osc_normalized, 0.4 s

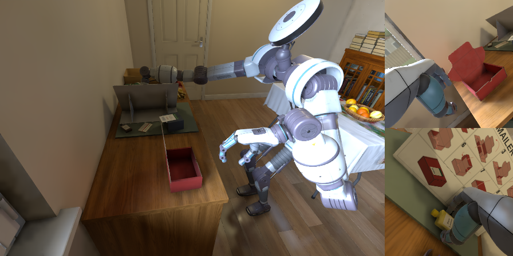R 886 -514 34, 24 2 -97, -2 100 2, 50, tips 21 23 153, 30 93 154, 6 93 154. L 566 422 254, 32 -7 -95, -91 25 -32, 52, tips 21 -22 153, 30 -94 154, 6 -94 154. Base. Camera 849 872 726, -21 -80 -56, -97 23 4

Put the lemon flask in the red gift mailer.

[-0.002, 0.000, -0.001, 0.000, 0.000, 0.000, 0.32, 0.005, 0.035, -0.007, -0.001, -0.012, -0.002, -0.001, 0.006, 0.000, 0.000, 0.000, 0.000, 0.000, 0.000, 0.000, 0.12, 0.000, 0.000, 0.000, 0.000, 0.000, 0.000, 0.000, 0.000, 0.000, 0.000, 0.000, 0.000]
